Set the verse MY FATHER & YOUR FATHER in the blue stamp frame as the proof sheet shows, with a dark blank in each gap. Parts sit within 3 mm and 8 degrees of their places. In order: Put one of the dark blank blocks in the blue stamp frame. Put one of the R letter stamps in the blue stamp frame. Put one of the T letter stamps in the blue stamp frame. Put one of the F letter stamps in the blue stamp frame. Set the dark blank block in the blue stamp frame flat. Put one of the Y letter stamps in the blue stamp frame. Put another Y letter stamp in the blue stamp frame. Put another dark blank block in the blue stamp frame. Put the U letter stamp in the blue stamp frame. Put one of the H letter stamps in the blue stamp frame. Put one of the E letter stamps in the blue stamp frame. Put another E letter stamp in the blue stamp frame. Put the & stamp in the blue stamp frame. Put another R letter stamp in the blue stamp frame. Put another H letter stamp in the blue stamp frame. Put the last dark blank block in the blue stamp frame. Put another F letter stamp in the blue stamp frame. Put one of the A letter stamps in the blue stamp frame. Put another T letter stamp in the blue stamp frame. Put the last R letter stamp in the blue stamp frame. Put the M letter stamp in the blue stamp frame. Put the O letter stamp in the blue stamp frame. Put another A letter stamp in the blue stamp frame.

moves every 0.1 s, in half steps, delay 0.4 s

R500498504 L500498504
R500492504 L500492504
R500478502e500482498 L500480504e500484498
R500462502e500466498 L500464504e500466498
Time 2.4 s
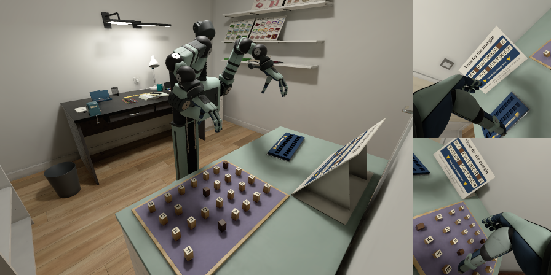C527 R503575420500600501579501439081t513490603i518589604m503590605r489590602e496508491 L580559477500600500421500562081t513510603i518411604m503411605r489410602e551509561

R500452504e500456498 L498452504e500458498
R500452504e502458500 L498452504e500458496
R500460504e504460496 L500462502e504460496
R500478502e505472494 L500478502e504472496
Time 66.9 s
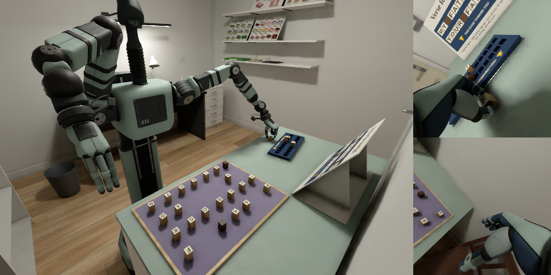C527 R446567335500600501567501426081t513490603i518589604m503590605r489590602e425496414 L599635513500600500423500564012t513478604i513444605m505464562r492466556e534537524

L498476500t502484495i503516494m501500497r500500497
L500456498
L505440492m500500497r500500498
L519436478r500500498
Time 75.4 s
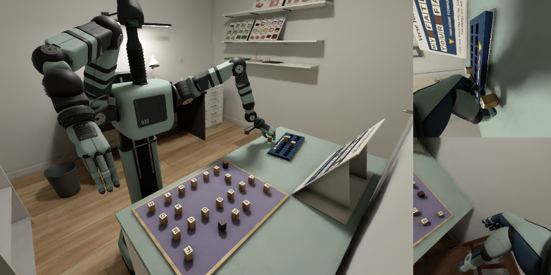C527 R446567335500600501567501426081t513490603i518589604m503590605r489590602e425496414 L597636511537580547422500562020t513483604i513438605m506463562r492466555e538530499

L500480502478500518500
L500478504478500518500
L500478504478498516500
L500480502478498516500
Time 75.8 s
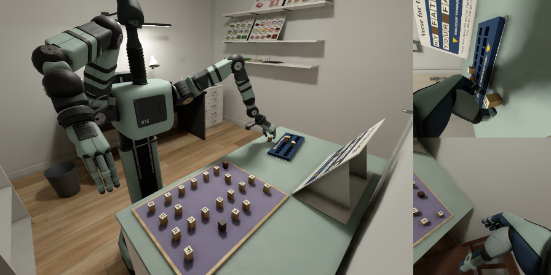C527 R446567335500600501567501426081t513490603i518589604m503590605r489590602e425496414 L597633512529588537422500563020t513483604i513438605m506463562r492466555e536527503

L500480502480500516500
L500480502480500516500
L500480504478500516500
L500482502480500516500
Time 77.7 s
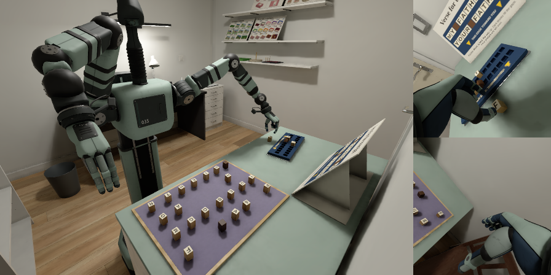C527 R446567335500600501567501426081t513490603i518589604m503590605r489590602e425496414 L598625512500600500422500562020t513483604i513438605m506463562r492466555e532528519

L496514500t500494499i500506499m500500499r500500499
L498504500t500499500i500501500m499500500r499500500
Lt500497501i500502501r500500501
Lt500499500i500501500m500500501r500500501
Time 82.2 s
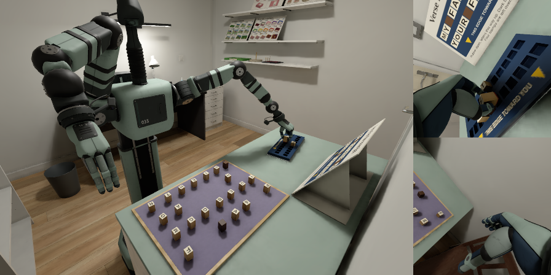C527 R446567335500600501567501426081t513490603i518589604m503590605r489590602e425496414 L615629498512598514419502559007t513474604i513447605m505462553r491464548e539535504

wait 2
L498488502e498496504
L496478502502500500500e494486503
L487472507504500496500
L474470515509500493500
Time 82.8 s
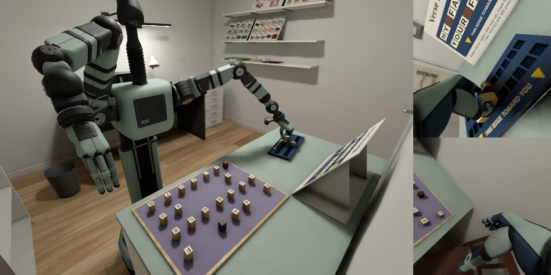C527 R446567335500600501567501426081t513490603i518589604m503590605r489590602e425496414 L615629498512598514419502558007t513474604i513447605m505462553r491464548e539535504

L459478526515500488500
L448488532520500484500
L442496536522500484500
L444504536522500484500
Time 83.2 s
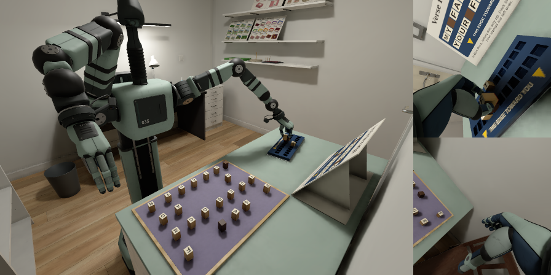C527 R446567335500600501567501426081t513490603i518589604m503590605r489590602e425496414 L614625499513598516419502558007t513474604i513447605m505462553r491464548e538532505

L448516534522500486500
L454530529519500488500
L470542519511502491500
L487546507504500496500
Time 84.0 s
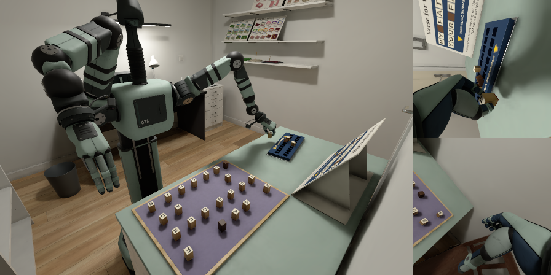C527 R446567335500600501567501426081t513490603i518589604m503590605r489590602e425496414 L597630512531587539420502559007t513474604i513447605m505462553r491464548e534524499

hold
hold
L498500500
L498502500
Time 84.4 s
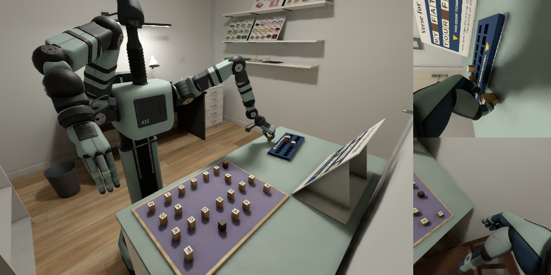C527 R446567335500600501567501426081t513490603i518589604m503590605r489590602e425496414 L597635512531587540419502559007t513474604i513447605m505462553r491464548e537529500

L496504502
L496506502
L498506500
L498504500
L498506500
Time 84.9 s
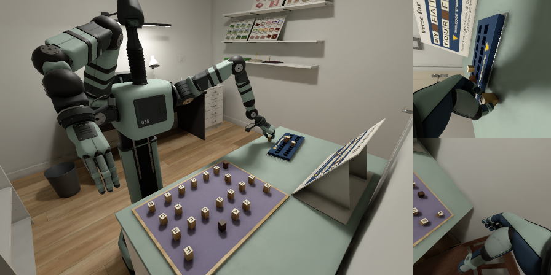C527 R446567335500600501567501426081t513490603i518589604m503590605r489590602e425496414 L597635511531587539419502559007t513474604i513447605m505462553r491464548e537529500

L498498500
hold
hold
hold
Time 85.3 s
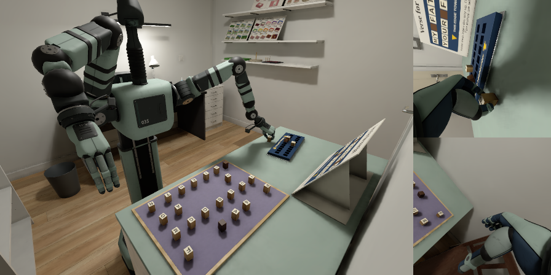C527 R446567335500600501567501426081t513490603i518589604m503590605r489590602e425496414 L597636512531586540419502559007t512474604i513447605m505462553r491464548e537530500

hold
hold
Lt501491498i501508498
L496498500t500499500i500501500
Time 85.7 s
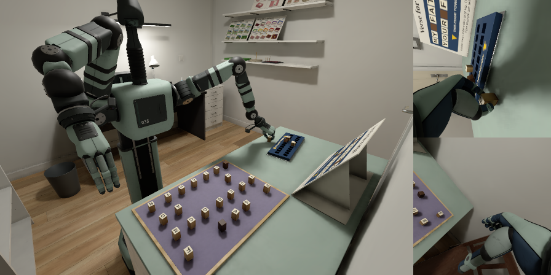C527 R446567335500600501567501426081t513490603i518589604m503590605r489590602e425496414 L597636512531587540419502559007t512474604i513447605m505462553r491464548e537530500

Lt500501500i500499500
L498498500
Lt500501500
Li500499500
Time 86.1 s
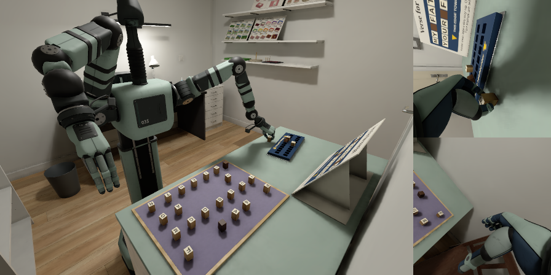C527 R446567335500600501567501426081t513490603i518589604m503590605r489590602e425496414 L597636512531587539419502559007t512474604i513447605m505462553r491464548e537530500

Lt500504500i500496500
Lt501508500i500493500m500501504r500501503
Lt501506500m500500505r500502505
Li500497500m500500505r500502505
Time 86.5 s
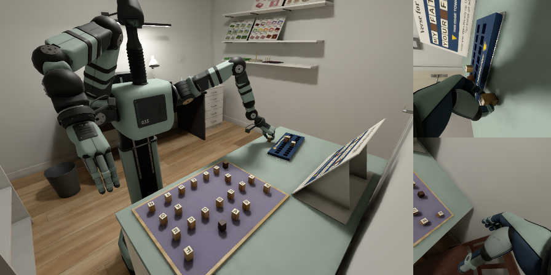C527 R446567335500600501567501426081t513490603i518589604m503590605r489590602e425496414 L597636512531587539419502559010t512476604i513445605m505462553r491464548e537530500

Lt500501500m500500505r500501505
Lm500501504
Lm500501503
hold
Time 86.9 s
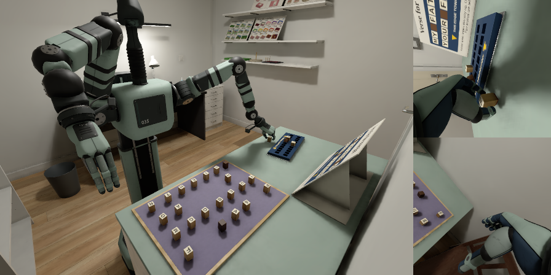C527 R446567335500600501567501426081t513490603i518589604m503590605r489590602e425496414 L597636512531587539419502559019t512482604i513439605m505463556r491466550e537530500

Lm500500501
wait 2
L498490502493500505500
L498482502487502511500
L498476502482502514500
L500476504480502516500
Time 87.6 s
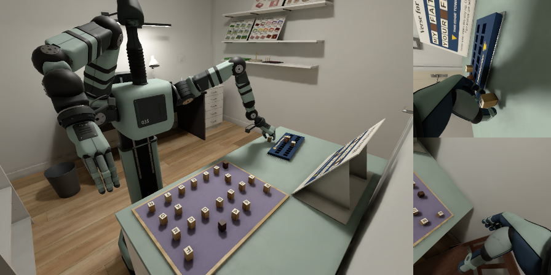C527 R446567335500600501567501426081t513490603i518589604m503590605r489590602e425496414 L597636512531587539419502559020t512483604i513438605m505464562r491467555e537530500

L500476504478502516500
L500476504480502516500
L500474502480502518500
L500474502478502518500
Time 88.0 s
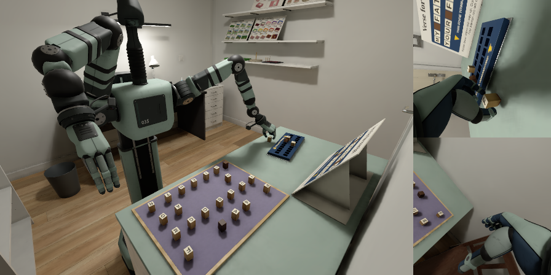C527 R446567335500600501567501426081t513490603i518589604m503590605r489590602e425496414 L597634512525591532420501560020t512483604i513438605m505464562r491467555e536528503

L500476504478502516500
L500476504480502516500
L500480504482500514500
L502486502487500511500
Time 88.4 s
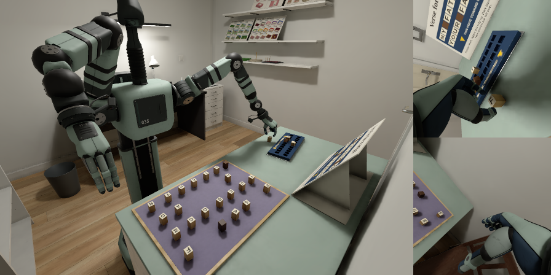C527 R446567335500600501567501426081t513490603i518589604m503590605r489590602e425496414 L597629512514597518421500561020t512483604i513438605m505464562r491467555e534526509

L500490500
L498494500498500502500
hold
hold
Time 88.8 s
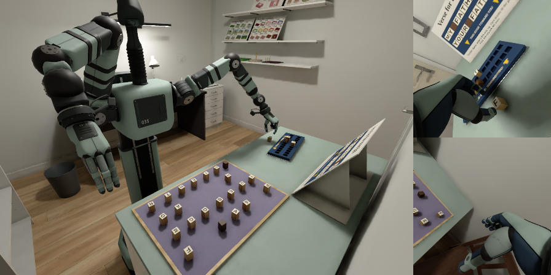C527 R446567335500600501567501426081t513490603i518589604m503590605r489590602e425496414 L597625512503600503421500562020t512483604i513438605m505464562r491467555e533527515

hold
hold
hold
L498512500
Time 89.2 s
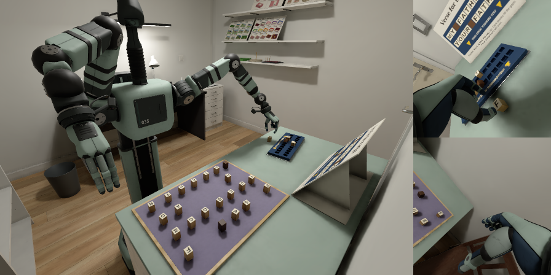C527 R446567335500600501567501426081t513490603i518589604m503590605r489590602e425496414 L597624512500600500421500562020t512483604i513438605m505464562r491467555e533527517

L500528502500502500500t500499500i500501500
L500542502t500496500i500503500
L500546502t501492499i501508499m500500498r500499498
L498538500t500498500i500502500m500500501r500500501
L498526500t500498500i500502500m500500501r500500501
L498512500t500494499i500506499m500500499r500500499
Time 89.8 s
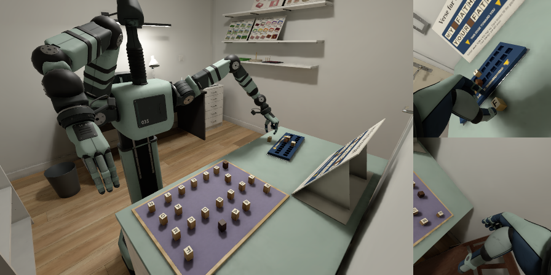C527 R446567335500600501567501426081t513490603i518589604m503590605r489590602e425496414 L597626512500600500422500562020t512483604i513438605m505464562r491467555e534530518

L496504500t500499500i500501500m500499500r501500500
Lt500497501i500503501m500500501
Lt500498500i500502500m500500501r500500501
Lt501490497i501510497m500500498r500500498
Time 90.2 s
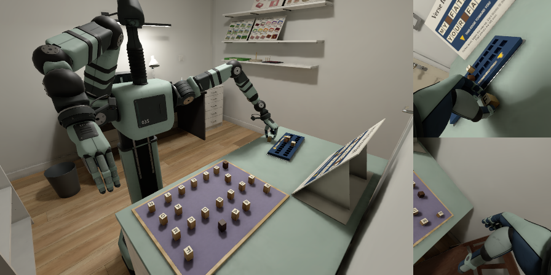C527 R446567335500600501567501426081t513490603i518589604m503590605r489590602e425496414 L598635512500600500422500562013t513478604i513442605m505464562r491466555e536536519

Lt501484495i502516495m500500497
Lt501484495i502515495r500500497
L498488500m500500497
L498476500r500500498
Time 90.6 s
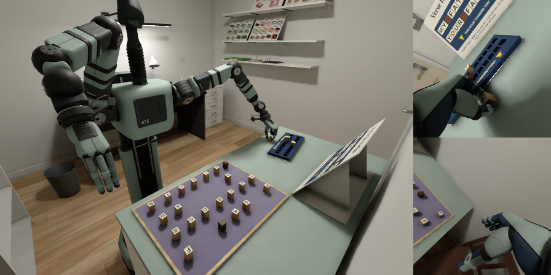C527 R446567335500600501567501426081t513490603i518589604m503590605r489590602e425496414 L598636512500600500422500562009t513476605i513445606m505464562r492466555e536537519

L500454496m500500497r500500498
L507438493r500500498
L522434480m500500497r500500498
L538444468
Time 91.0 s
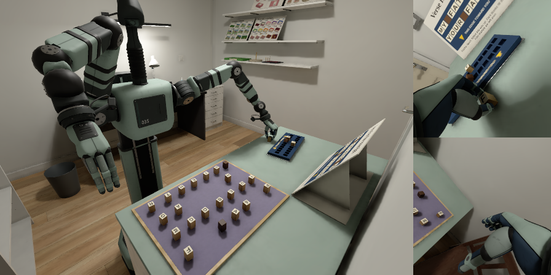C527 R446567335500600501567501426081t513490603i518589604m503590605r489590602e425496414 L598635512500600500422500562006t513474604i513447605m505463559r492466552e536536519

L556464454m500500498r500499498
L560486448500498500500
L554504454
L542512463m500499499r500499499
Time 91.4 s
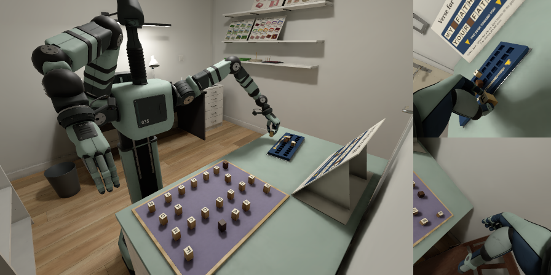C527 R446567335500600501567501426081t513490603i518589604m503590605r489590602e425496414 L599626511500600500422500562006t513474604i513447605m506463556r492466550e534530517

L524528481500498498500
L507538493
L498532500
L496518500
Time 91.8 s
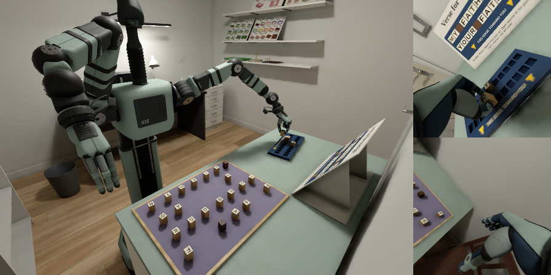C527 R446567335500600501567501426081t513490603i518589604m503590605r489590602e425496414 L611620501500600500422500562006t513474604i513447605m506463554r492465548e537534512

L496508502
hold
hold
hold
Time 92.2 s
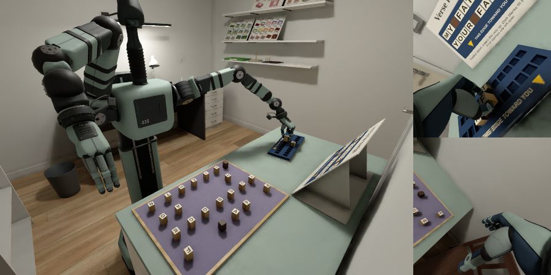C527 R446567335500600501567501426081t513490603i518589604m503590605r489590602e425496414 L616628497500600500421500561007t513474604i513447605m506462553r492464547e540541511

hold
hold
hold
L498498498507500493500
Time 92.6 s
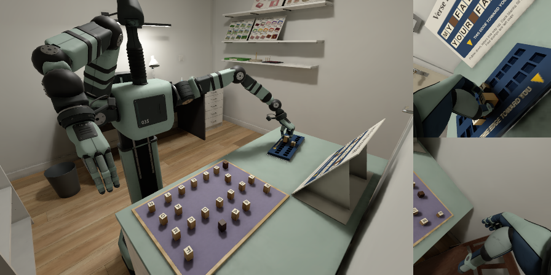C527 R446567335500600501567501426081t513490603i518589604m503590605r489590602e425496414 L616629498500600500421500561007t513474604i513447605m506462553r492464547e540541511

L496498498516500484500
L496498498522498480500
L496498498525498479500
L496500500525498479500
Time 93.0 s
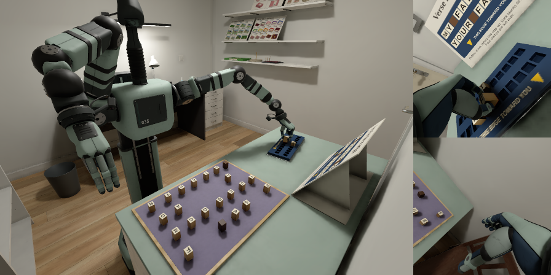C527 R446567335500600501567501426081t513490603i518589604m503590605r489590602e425496414 L616629498500600500421500561007t513474604i513447605m506462553r492464547e540541511

L494500501522498480500
hold
L496498500504500496500
L498498500
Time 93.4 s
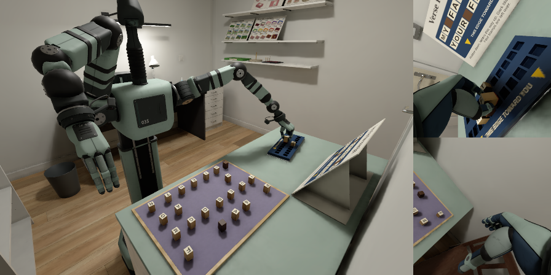C527 R446567335500600501567501426081t513490603i518589604m503590605r489590602e425496414 L616629497511599512421501561007t513474604i513447605m506462553r492464547e539536503

hold
hold
hold
hold
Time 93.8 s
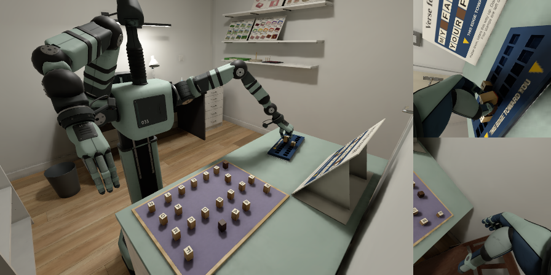C527 R446567335500600501567501426081t513490603i518589604m503590605r489590602e425496414 L616629498521595524420502560007t513474604i513447605m506462553r492464547e539533497

L498498502
hold
hold
hold
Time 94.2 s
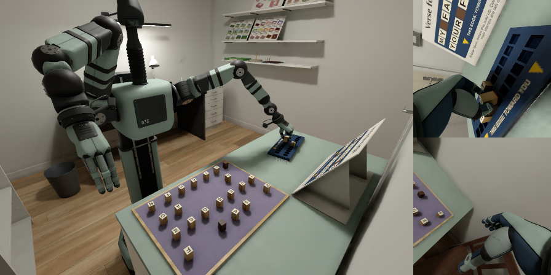C527 R446567335500600501567501426081t513490603i518589604m503590605r489590602e425496414 L616629497521595524420502560007t513474604i513447605m506462553r492464547e539533497

L498488500
L496478502502500498500
L485474508507500495500e488474499
L470474519511500493500e485468494
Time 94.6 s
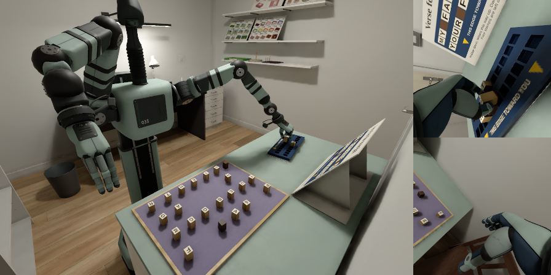C527 R446567335500600501567501426081t513490603i518589604m503590605r489590602e425496414 L616629497521595524420502560007t513474604i513447605m506462553r492464547e539533497

L457480527517500490500e484466484
L450488533522500486500e485470476
L448498534522500484500
L448506536522500484500
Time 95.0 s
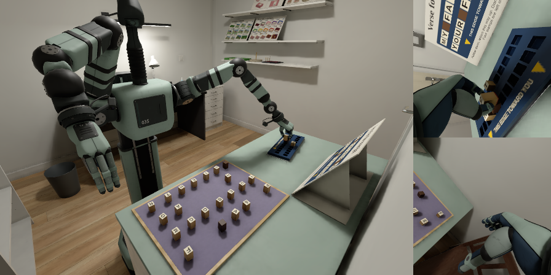C527 R446567335500600501567501426081t513490603i518589604m503590605r489590602e425496414 L615626498522594526420502561007t513474604i513447605m506462553r492464547e538530497

L450518535522500484500
L454528531519500488500
L470540519513500493500
L487546507504500496500
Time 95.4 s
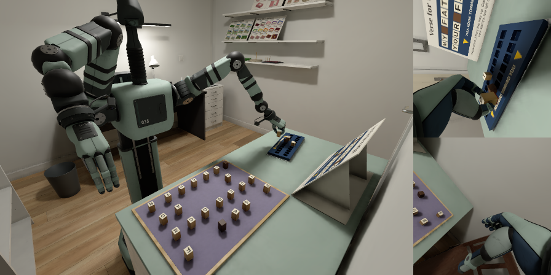C527 R446567335500600501567501426081t513490603i518589604m503590605r489590602e425496414 L606624505531587538421501561007t513474604i513447605m506462553r492464547e534524494

L496536502
L498520502
hold
L496500500
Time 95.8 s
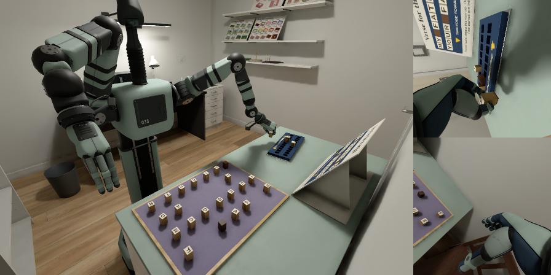C527 R446567335500600501567501426081t513490603i518589604m503590605r489590602e425496414 L597629511538578549421500561007t513474604i513447605m506462553r492464547e535526491

hold
hold
hold
L498502500t500484495i503515495r499499500
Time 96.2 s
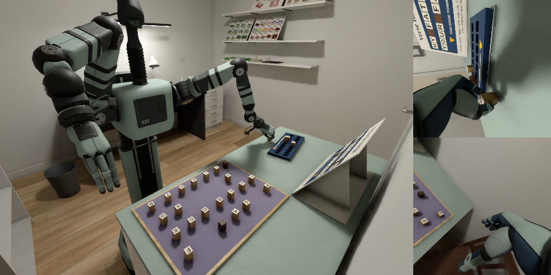C527 R446567335500600501567501426081t513490603i518589604m503590605r489590602e425496414 L597635512538578549421500561007t513474604i513447605m506462553r492464547e538531491

L498504500
L498506500
L498506500
L498506500
L498496500t504485495
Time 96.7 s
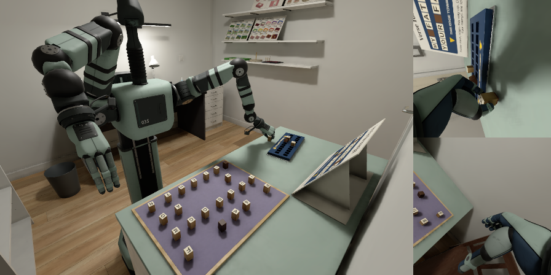C527 R446567335500600501567501426081t513490603i518589604m503590605r489590602e425496414 L597635512538578549421501561007t513474604i513447605m506462553r492464547e538531491

L496496502
hold
hold
hold
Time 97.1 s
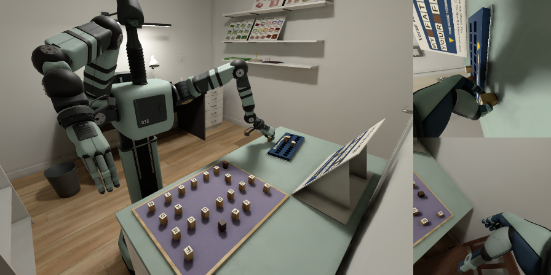C527 R446567335500600501567501426081t513490603i518589604m503590605r489590602e425496414 L597637512539578549421501561006t510473604i514447605m506462553r491464547e538532491

hold
Lt503489497i501511497
Lt501497499i500503499
Lt500501500i500499500
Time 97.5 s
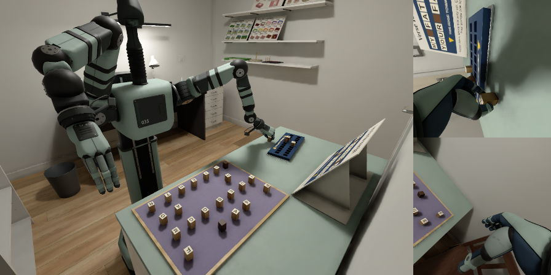C527 R446567335500600501567501426081t513490603i518589604m503590605r489590602e425496414 L597636512538578549421501561007t512474604i514447605m506462553r491464547e538532491

hold
Lt500501500
Li500499500
Lt500503500i501497500
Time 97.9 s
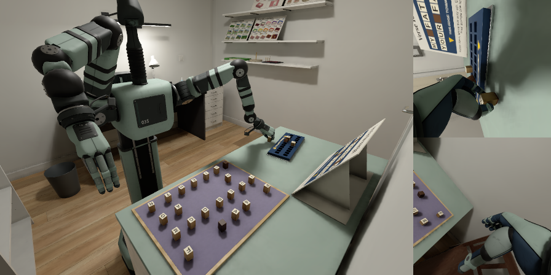C527 R446567335500600501567501426081t513490603i518589604m503590605r489590602e425496414 L597636512538578549421501561007t512474604i514446605m506462553r491464547e538532491

Lt500508500i500493500m500501503r500501503
Li499494500m500500505r501502505
Lt501505500i499497500m500500505r501502506
Li499499500m500500505
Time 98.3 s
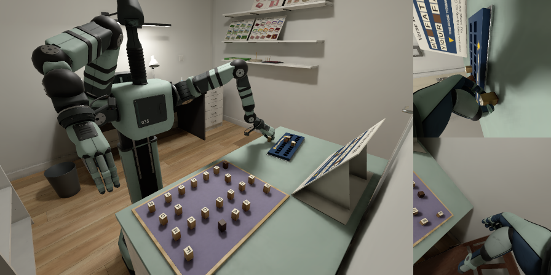C527 R446567335500600501567501426081t513490603i518589604m503590605r489590602e425496414 L597636512538578549421501561010t512476604i514444605m506462553r491464547e538532491

Lm500501504r500501503
Lm500500503
hold
Lr500500501
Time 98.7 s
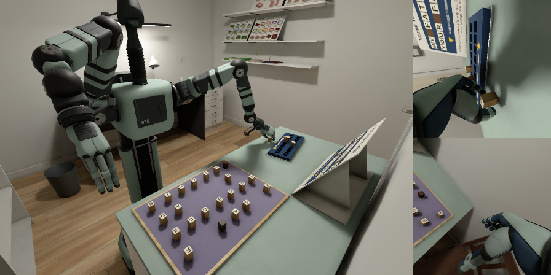C527 R446567335500600501567501426081t513490603i518589604m503590605r489590602e425496414 L597636512538578549421501561020t512483604i514438605m506463557r492466552e538532491

Lm500500501
hold
L498496500498500502500
L498490500491500505500
L498484502485500510500
L498480504480502516500
L500478504478502518500
